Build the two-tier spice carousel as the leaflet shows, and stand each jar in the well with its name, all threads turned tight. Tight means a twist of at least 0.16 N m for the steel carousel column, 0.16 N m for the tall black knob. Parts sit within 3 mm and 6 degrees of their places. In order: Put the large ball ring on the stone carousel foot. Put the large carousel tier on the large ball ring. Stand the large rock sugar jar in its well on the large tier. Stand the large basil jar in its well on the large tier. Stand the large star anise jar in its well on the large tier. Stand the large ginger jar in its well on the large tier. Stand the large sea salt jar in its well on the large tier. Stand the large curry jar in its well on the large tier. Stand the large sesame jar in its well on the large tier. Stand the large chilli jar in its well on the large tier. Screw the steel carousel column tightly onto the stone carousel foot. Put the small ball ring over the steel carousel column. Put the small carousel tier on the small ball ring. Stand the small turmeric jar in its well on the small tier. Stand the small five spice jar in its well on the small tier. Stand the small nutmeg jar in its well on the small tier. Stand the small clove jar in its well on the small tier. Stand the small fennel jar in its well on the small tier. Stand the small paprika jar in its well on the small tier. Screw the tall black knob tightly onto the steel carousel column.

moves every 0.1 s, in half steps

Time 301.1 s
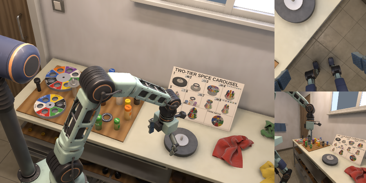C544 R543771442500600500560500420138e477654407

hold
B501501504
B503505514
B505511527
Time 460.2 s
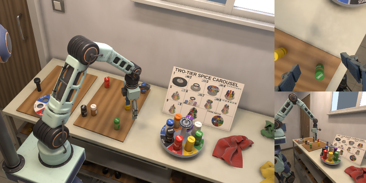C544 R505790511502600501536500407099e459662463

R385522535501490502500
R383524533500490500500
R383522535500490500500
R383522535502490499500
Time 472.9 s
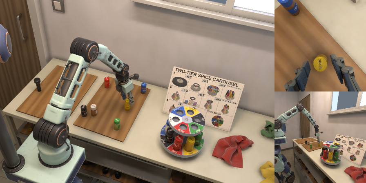C544 R503809548516597516568501427053e456679486

R500522500
hold
hold
R500500500500500500472
hold
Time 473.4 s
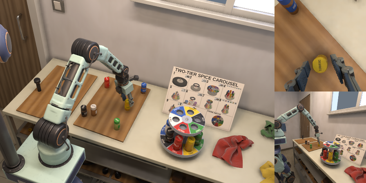C544 R503812548516597516568501427053e456680487

hold
hold
hold
hold
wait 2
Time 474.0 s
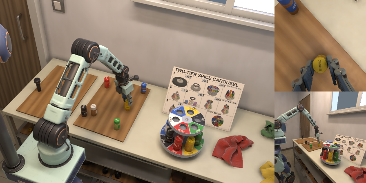C544 R503812548516597516568501427033e456680487

R502474499
R505446497
R519420487
R539408477
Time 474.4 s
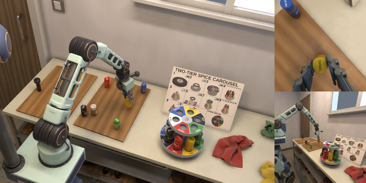C544 R504804548516597516568501427033e455675482

R563412465500506500500
R581426454500512500500
R588440450500512500500
R592444449498510499500
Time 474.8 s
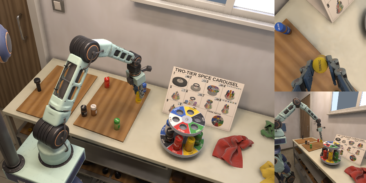C544 R521785538517597515564501423033e459668473

R590444449498510499500
R590444449500510500500
R590444449500510500500
R590446449500510500500
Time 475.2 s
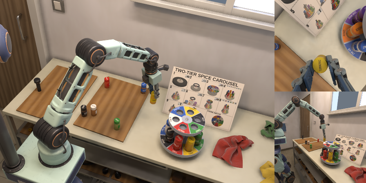C544 R541772527518597513558500418033e466668467

R592444449499510498500
R591444447499508498500
R590444447499508498500
R590444449501510498500
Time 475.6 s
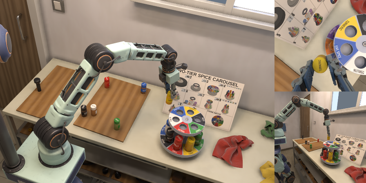C544 R561760516519597512552500415033e474671463

R592444449500510500500
R590452449500510500500
R583486455499510498500
R572520460499508498500
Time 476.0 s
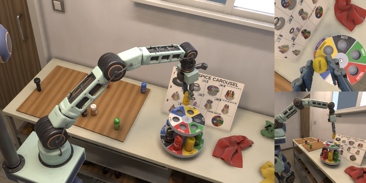C544 R579750506520597511546500411033e487681461

R547542475
R516546492
R500528500
R499508502
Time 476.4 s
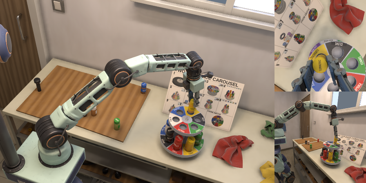C544 R587759501520597510544500410033e492686460

hold
hold
R498514501
R498528501
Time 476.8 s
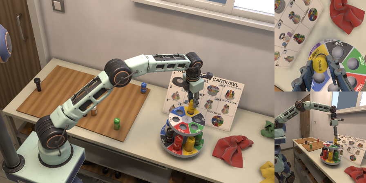C544 R587761501521597510544500410033e491686460

R501534502
R501528502
R500516500
hold
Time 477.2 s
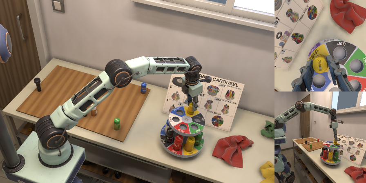C544 R587766502521597510544500410033e492687461

hold
hold
R500500500502500499513
hold
R500500500500500500500
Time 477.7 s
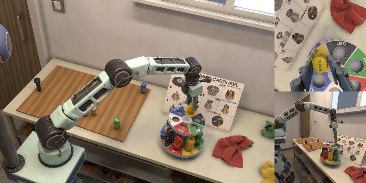C544 R587766501521597511544500410043e492686461

hold
R500496500
R498474501
R497448505500500500507
